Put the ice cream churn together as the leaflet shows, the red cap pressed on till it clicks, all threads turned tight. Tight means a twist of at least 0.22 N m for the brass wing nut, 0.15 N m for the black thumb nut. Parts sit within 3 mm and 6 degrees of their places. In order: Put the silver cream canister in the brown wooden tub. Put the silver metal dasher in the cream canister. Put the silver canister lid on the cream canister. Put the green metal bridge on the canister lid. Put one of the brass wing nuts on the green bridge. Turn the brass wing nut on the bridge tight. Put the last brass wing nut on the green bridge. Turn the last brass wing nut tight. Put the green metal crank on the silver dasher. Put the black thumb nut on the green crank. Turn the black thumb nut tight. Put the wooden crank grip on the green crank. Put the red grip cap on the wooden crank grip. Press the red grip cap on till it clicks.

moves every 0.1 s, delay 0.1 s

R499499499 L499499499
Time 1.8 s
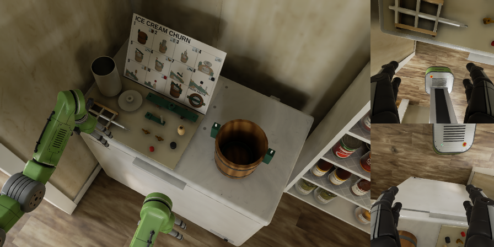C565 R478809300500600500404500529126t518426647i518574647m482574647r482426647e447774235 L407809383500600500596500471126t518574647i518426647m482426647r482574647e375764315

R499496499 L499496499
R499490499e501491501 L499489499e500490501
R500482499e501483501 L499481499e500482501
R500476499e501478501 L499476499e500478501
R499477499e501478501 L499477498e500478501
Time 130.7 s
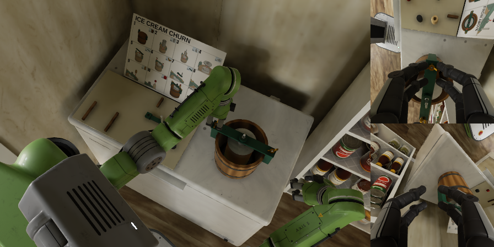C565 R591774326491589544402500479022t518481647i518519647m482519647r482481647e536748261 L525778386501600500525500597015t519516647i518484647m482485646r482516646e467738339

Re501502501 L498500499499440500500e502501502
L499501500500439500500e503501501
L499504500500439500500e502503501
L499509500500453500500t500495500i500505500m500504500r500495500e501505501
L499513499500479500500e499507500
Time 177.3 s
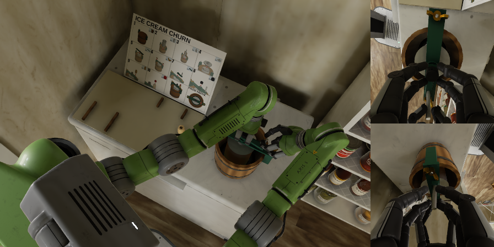C565 R568775363454584530446500416012t518486647i518514647m482514647r482486647e544734288 L549779373499600500531500595016t518516646i518484646m482484647r482516646e484740337

L499499499500440499500e502498502
L498499499500439500500e502499501
L498499499500440500500e502499501
L498499500500440500500e501499502
L498499500500439500500e501499502
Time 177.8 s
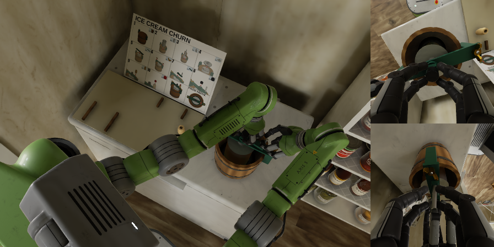C565 R568775363454584530446500416012t518486647i518514647m482514647r482486647e544734288 L549779373499600500428499570016t518516646i518484646m482484647r482516646e484740337

L498499499500439500500e501500501
L499499499501440499500e502500501
L499499499501440499500e502500501
L498499499500439500500t500496500i500505500m500505500r500496500e501499502
L498499499500439500500
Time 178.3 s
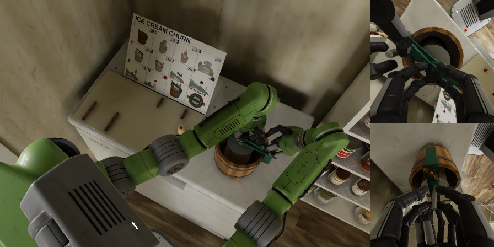C565 R568775363454584530446500416012t518486647i518514647m482514647r482486647e544734288 L549779373500600501406500466016t518516646i518484646m482484647r482516646e484740337

L498499500500453499500t500496500m500505500r500496500
L498499500500477499500t500496500i500505500m500506500r500495500
L498499500500494500500t500496500i500505500m500505500
Lt500496500i500505500m500506500r500495500
L498499499500513500500t501500500i500505500m500501499r500495500
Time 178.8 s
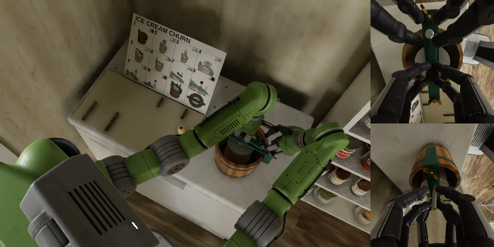C565 R568775363454584530446500416012t518486647i518514647m482514647r482486647e544734288 L549779373500600500446500416004t518510647i518491647m482491647r482510646e485741337

L498499499500537500500t500499500i500501500m500502499r500499500
L498500499500554500500t500496498i500506497m500507497r500495497
L498499499500560500500t500492497i500511494m500512495r500490495
L498499499500561500500
L498499499500561500500
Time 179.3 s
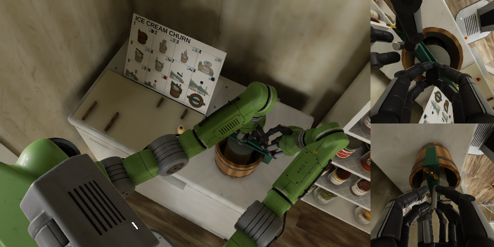C565 R568775363454584530446500416012t518486647i518514647m482514647r482486647e544734288 L549779373500600500405500469000t519507646i518494646m482495646r482508646e484739337

L498498499500560500500
L498498499500560500500i500510496
L498499500500561500500
L498499500500561500500
L498499500500561500500
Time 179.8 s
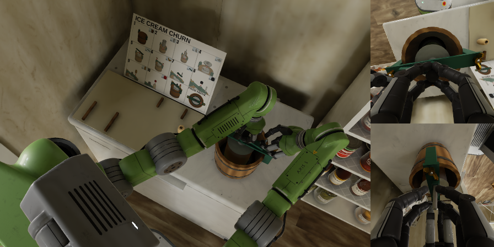C565 R568775363454584530446500416012t518486647i518514647m482515647r482486647e544734288 L549779373500600500430500572000t519506646i518494646m482496646r482508646e483735336

L498499499500560500500
Rm500498499 L498499499500560500500
L499499499500561500500
L499499499500561500500t500496498i500509496m500507497r500492496
L498499500500561500500i500511495r500491496e501494501
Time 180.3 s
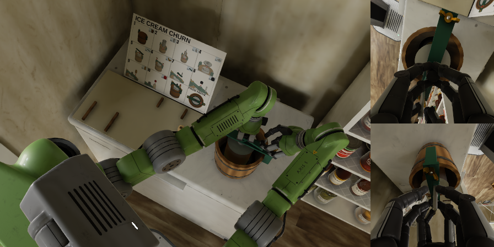C565 R568775363454584530446500416012t518486647i518514647m482515647r482486647e544734288 L549780373500600500534500594000t519505645i518492647m482496645r482508646e482729336

L499499501500561500500t499496498i500511495m500508496r500490496e502499501
Rm500498499 L500499501500561500500e501501501
L499499500500560500500e501500501
L499499499500560500500e501499501
L499499499500561500500e501499501
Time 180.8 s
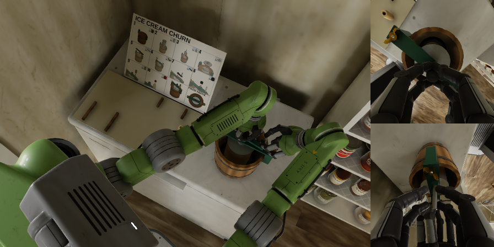C565 R568775363454584530446500416012t518486647i518514647m482514646r482486647e545734288 L549780373499600500599501511000t519505645i518493647m482496646r482507646e482728336

L499499499500561500500i500510496m500508497e500500501
Rm500498500 L499499499500561500500t499498499i500508496m500506497r500493497e501500501
L499499499500561500500t499503500i500501498m500499499r500499499e501501502
L499499498499547500500t499509501i500493499m500491500r500506500
L499499498499523500500t499510501i500491500m500489501r500508500
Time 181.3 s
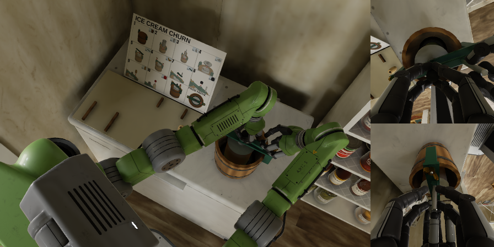C565 R568775363454584530446500416012t518486647i518514647m482514646r482486647e544734288 L549780373499600501553501415000t519506645i518493646m482495646r482508646e482728335

Lt500509501i500491501m500490501r500509501
Rm500501500 L498499500500501500500t500504501r500505501
Li500498500
Lm500499500
L498500499500486500500
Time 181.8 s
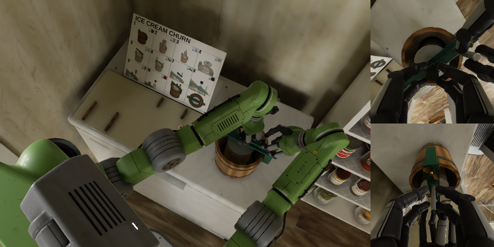C565 R568775363454584530446500416012t518486647i518514647m482514647r482486647e544734288 L549779373499600500534500406017t518517647i518484646m482484646r482516647e482727336

L498500499501463500500
L498500499501446499500
L499499499500440499500
L499499500500439500500
L499499500500440500500
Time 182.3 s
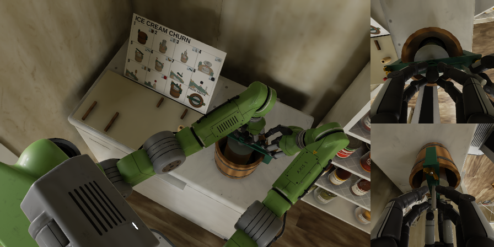C565 R568775363454584530446500416012t518486647i518514647m482514647r482486647e544734288 L549779373500600500591500459016t518517647i518484646m482484646r482516647e483732336

L498499499501440500500
L498499499501439500500
L498499499500439500500
L498499500500440500500
L498500500500440500500
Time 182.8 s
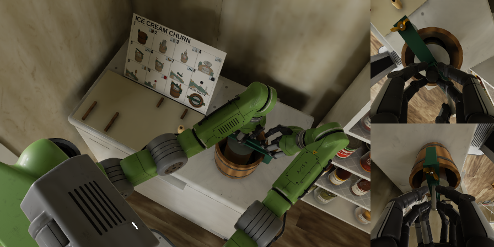C565 R568775363454584530446500416012t518486647i518514647m482514647r482486647e544734288 L549779373500600500583500555016t518517647i518484646m482484646r482516647e484737336

L499499499500440500500
L499499499500439500500e503503501
L499499499501440500500e501499501
L498500499501440500500e501499501
L498499499500439499500e502500501
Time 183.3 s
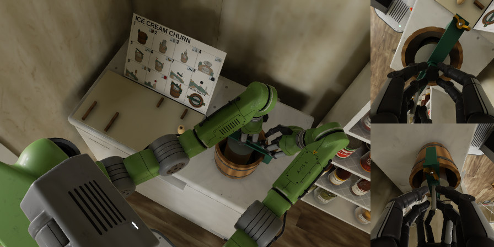C565 R568775363454584530446500416012t518486647i518514647m482514647r482486647e544734288 L549780373499600500487499599016t518517647i518484646m482484646r482516647e485740337

L498499500500439499500e501500502
L498499500500439500500e502498502
L498499499500440500500e502499501
L498499499500440500500e501499501
L498499499500440500500e501499501
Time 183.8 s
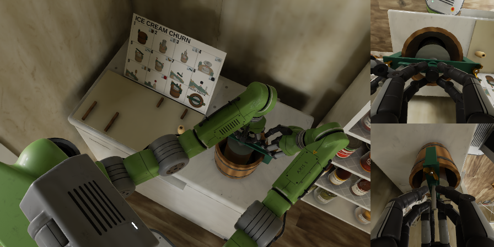C565 R568775363454584530446500416012t518486647i518514647m482514647r482486647e544734288 L549780373499600500405499532016t518517647i518484646m482484646r482516647e485740337

L498498500501439499500e501500502
L498499499501439499500t500494500i500504501m500505500r500495500
L498499499500440500500e503502502
L499499500500453500500t500494500i500504500r500495500
L499499500500476500500t500494500i500506500m500505500r500494500
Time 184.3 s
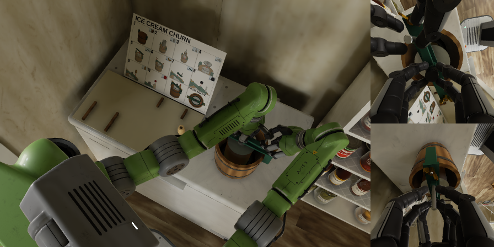C565 R568775363454584530446500416012t518486647i518514647m482514647r482486647e544734288 L549779373499600500430500429010t518512647i518486647m482486647r482513647e485741337

Lt500494500i500506500m500505500r500495500
L498499499t500495500m500505500r500494500
L498499499500514500500i500506500m500505500r500495500
L498499499500537500500t500497499i500504499m500503499r500496499
L498499500500554500500t500493497i500510496m500508497r500491496
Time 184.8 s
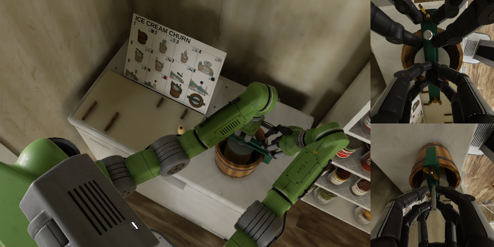C565 R568775363454584530446500416012t518486647i518514647m482514647r482486647e544734288 L549779373499600500440500420000t518506647i518492648m482492647r482507647e485741337

L498500499500560500500t500491496i500512494m500509495r500489494
L498499499500561500500t500491496i500512494m500510495r500488494
L498499499499561500500
L499499499499561500500
L499499499500561500500t500495498i500511496m500506498r500491497
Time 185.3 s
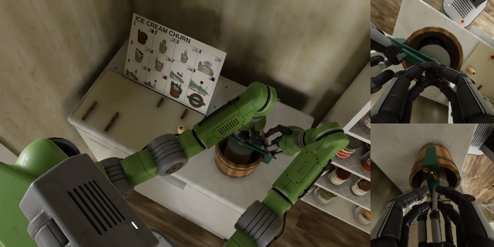C565 R568775363454584530446500416012t518486647i518514647m482516647r482486647e544734288 L549780373500600500401499513000t519503647i518491648m482495646r482507647e484737336

Rm500495499 L498500499500561500500i500513495m500505498r500488495
Rm500495499 L499499499500561500500
Rm500496499 L499499499500560500500
Rm500495499 L498499499500560500500t499497498i500510496m500504498r500491496
L498500499500561500500t499496498i500511496r500490496
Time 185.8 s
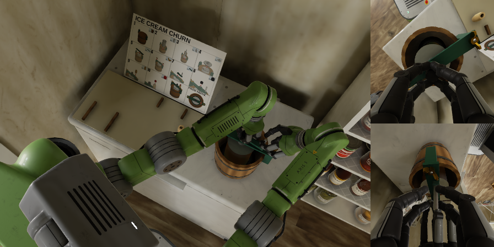C565 R568775363454584530446500416012t518486647i518514647m482516647r482486647e544734288 L549780373500600500468500595000t519503646i518491648m482496645r482508648e483732336

Rm500496498 L498499500500561500500i500512495m500505497r500489495
L498499499500561500500t499494497i500513494m500507497r500488494
L498499500500560500500i500513494m500506497r500489495e500496501
L499499500500560500500t499493497i500513494m500507497r500488495e501500501
Rm500499500 L499499500500561500500m500508497r500488494e502500501
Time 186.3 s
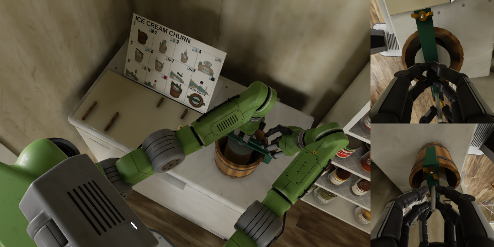C565 R568775363454584530446500416012t518486647i518514647m482512646r482486647e544734288 L549780373499600500571500570000t519503646i518492647m482496645r482507647e482728336

L499499499500561500500t499494497e501500501
Rm500499500 L499499499500561500500t499493497e501500501
Rm500499500 L499500499500561500500t499494497i500512495m500506497r500489495e500500501
Rm500499500 L498500499500561500500e501500501
Rm500499500 L499499499499561500500t499496498i500512495m500503499r500493497e502499502
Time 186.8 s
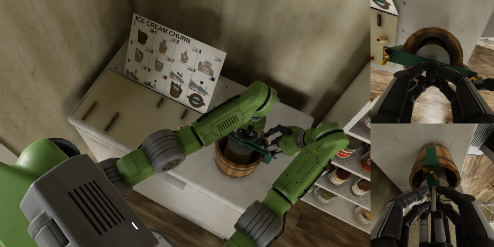C565 R568775363454584530446500416012t518486647i518514647m482513647r482486647e544734288 L549780373499600501594501467000t519502646i518490648m482498645r482505646e482728335

L499499499499561500500t499503499i500504497m500496500r500501499e502499502
Rm500500499 L498499499500547500500t499510500i500496498m500489501r500509500
L498499499500523500500t499513501i500493499m500487502r500512501
Lt499511501i500493500m500488502r500513502
L498499500500501500500m500494501r500508501
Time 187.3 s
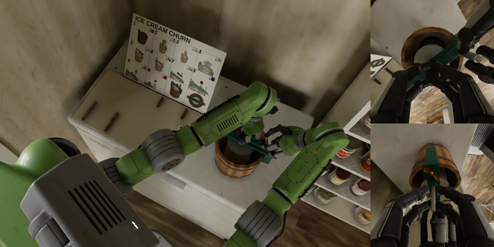C565 R568776363454584530446500416012t518486647i518514647m482513646r482486647e544734288 L549780373500600500535500406006t518511646i518489646m482489646r482510645e482727335

Rm500501501 L498500500500487500500t500501499r500503500
L499500500500463500500t500499500i500499500
L499499500501445500500t500499500r500499500
L498499499501440500500e501507501
L498500499500440499500
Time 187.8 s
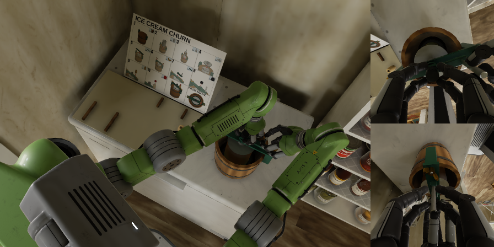C565 R568775363454584530446500416012t518486647i518514647m482515647r482486647e544734288 L549780373499600500573501432015t518516647i518484647m482484647r482517646e482730336

L498499499500439499500
L498499499501439500500
L499499499501440500500
L499499500500440500500
L499499500500440500500
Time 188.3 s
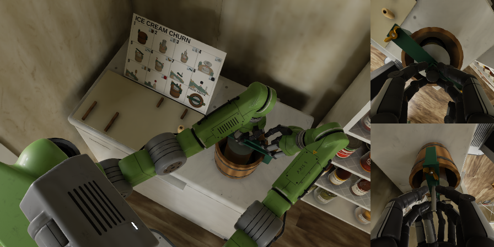C565 R568775363454584530446500416012t518486647i518514647m482515647r482486647e544734288 L549780373500600501594500535015t518516647i518484647m482484647r482516646e483735336

L498500500500440500500
L498499499500439500500
L498499499500439500500
L498499499501440500500e503504502
L498499499501440500500e501501501
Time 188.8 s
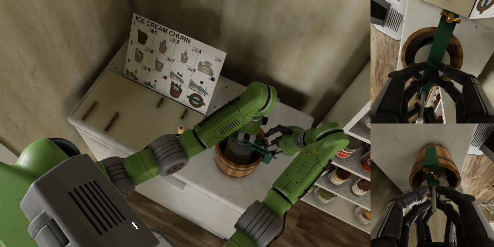C565 R568775363454584530446500416012t518486647i518514647m482515647r482486647e544734288 L549780373499600500509500600015t518516647i518484647m482484647r482516646e484740337

L499499499500440499500e501500501
L499499500500440499500e501499502
L498499500500439500500e501498502
L498499499500439500500e502499501
L498500499500439500500e501500501
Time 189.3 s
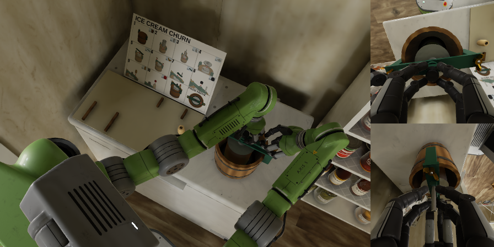C565 R568775363454584530446500416012t518486647i518514647m482515647r482486647e544734288 L549780373499600500409499542015t518516647i518484647m482484647r482516646e484740337

L498499499500440500500e501500501
L498499500500440499500e501500502
L498499500501439499500t500495500i500505500m500505500r500495500e502500501
L498499499501439500500
L498499499500453500500t500495500i500505500m500505500r500495500
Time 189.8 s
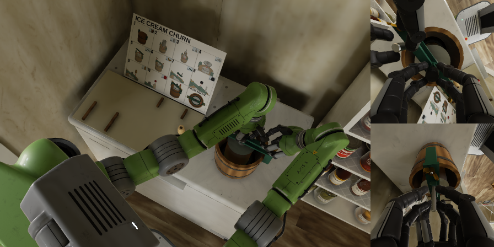C565 R568775363454584530446500416012t518486647i518514647m482515647r482486647e544734288 L549780373500600501416500446014t518515647i518485647m482484647r482515647e484741337

L499499500500477500500t500495500i500505500m500505500r500495500
Lt500495500i500505500m500505500r500495500
L498499499t500495500i500505500m500505500r500495500
Lt500495500i500505500m500506500r500495500
Lt500498498i500503498m500504498r500497498
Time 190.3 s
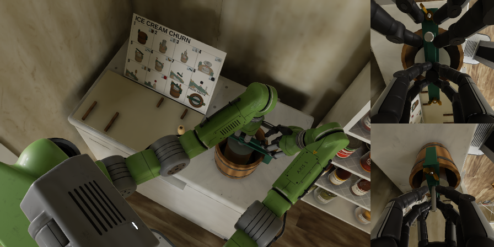C565 R568775363454584530446500416012t518486647i518514647m482515647r482486647e544734288 L549780373499600500446500416000t518507647i518492647m482491647r482509647e485742337

L498499499500513500500t500495497i500508496m500508496r500492496
L498499499500537500500t500494496i500511495m500510495r500490495
L498498500500554500500i500510495
Rm500498499 L498498499499560500500t500495498i500511495
L498499499499561500500
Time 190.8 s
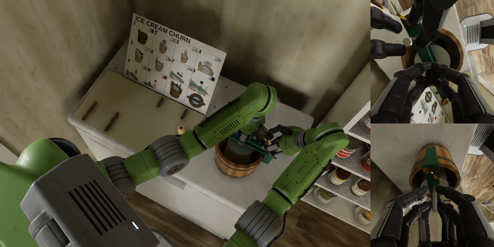C565 R568775363454584530446500416012t518486647i518514647m482516647r482486647e544734288 L549780373499600501414500449000t519505646i518493647m482495646r482507646e484740337

L498499499500561500500
Rm500498499 L498498499500560500500
Rm500496499 L498499499500560500500
L498499499500561500500
Rm500495499 L499499499500561500500t499496498m500506497r500488495
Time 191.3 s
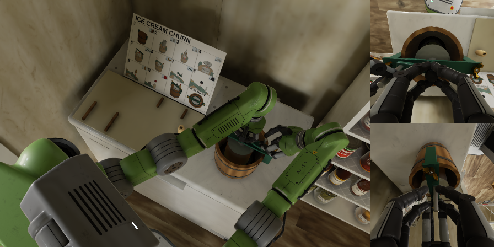C565 R568775363454584530446500416012t518486647i518514647m482516647r482486647e544734288 L549780373500600500416499554000t519503645i518492647m482497645r482508647e483736336

L499498499500561500500
L498499499500561500500
L498499499500561500500
L498498499500560500500
L498499499500560500500
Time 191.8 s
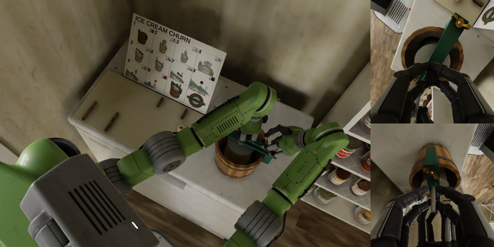C565 R568775363454584530446500416012t518486647i518514647m482514647r482486647e544734288 L549780373500600501513500599000t519504645i518491647m482497645r482509647e482731336

L498499499500561500500e502494501
L498499500500561500500e502498502
L498499500500560500500e502499502
L498498500500561500500t500497499i500510496m500504498r500490495e502499502
Rm500499499 L498498499500561500500t500503500i500503498m500497500r500497497
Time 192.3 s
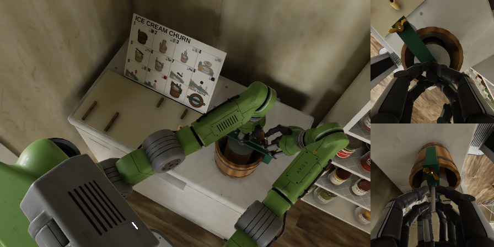C565 R568775363454584530446500416012t518486647i518514647m482513647r482486647e544734288 L549780373500600500594500533000t519504645i518492647m482497645r482508647e482728335

L499499499500547500500t499510501i500495499m500490501r500505499
L499499499500524500500t499512501i500492499m500487502r500507499
Lt499512501i500493499m500487502r500506499
Rm500499500 L498499499i500495500
Rm500501500 L498499499500487500500t500501500m500497500r500502500
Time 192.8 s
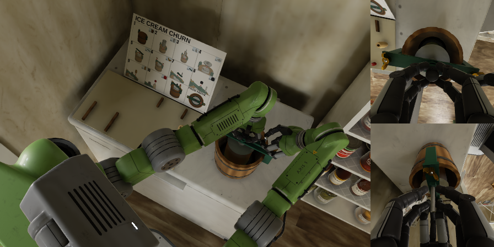C565 R568775363454584530446500416012t518486647i518514647m482513646r482486647e544734288 L549780373500600500595501468014t518515646i518486646m482486646r482514646e482726335

Rm500501501 L498499500500464500500i500500501
L498500500500447500500m500501500
L498500500501442500500
L499499499501442500500
L499499499500441499500
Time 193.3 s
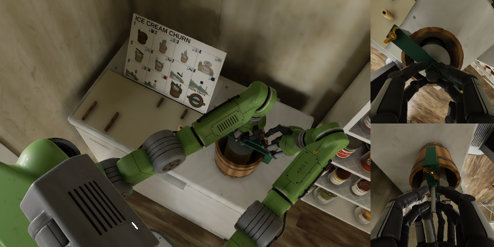C565 R568775363454584530446500416012t518486647i518514647m482514647r482486647e544734288 L549780373499600500594500533017t518516646i518484647m482483646r482516646e482730336

L498499499500441499500
L498500499500442500500
L499499500500442500500t500506500i500494499m500494500r500506500
L499499500500441500500t500509500i500491499m500491500r500509500
L498500500500441500500i500492500
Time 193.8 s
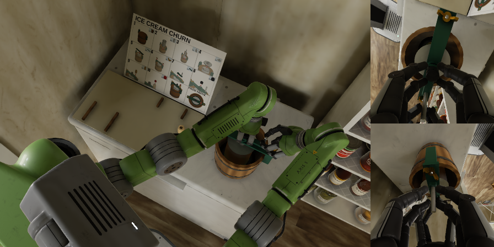C565 R568775363454584530446500416012t518486647i518514647m482514647r482486647e544734288 L549780373500600500515500599018t518517646i518483647m482483646r482517646e483736336

L498499499500442500500
L498499499500442500500
L498499499500442500500i500499500e503503502
L498499499500441500500e502500502
L498499499501441500500e502499501
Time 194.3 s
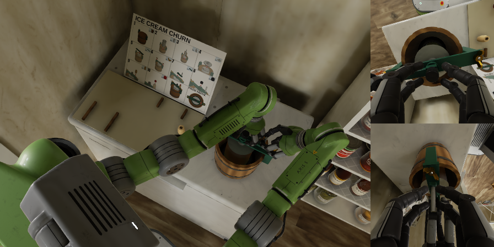C565 R568775363454584530446500416012t518486647i518514647m482514647r482486647e544734288 L549780373500600500420500560034t518525646i518476647m482475646r482525646e484741337

L498499500501442500500e502499501
L498499500500442499500e502499502
L497499501500441499500e501499502
L495499502500441500500
L493498502500442500500e500504502
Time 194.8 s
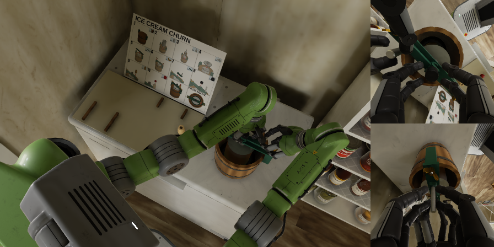C565 R568775363454584530446500416012t518486647i518514647m482514647r482486647e544734288 L549780373500600500410500457034t518525646i518475647m482475646r482525646e484741337

L491498501501442500500e497506501
L490498500501454500500e496506501
L490498500500477499500
L493499500
L496499500500500500500
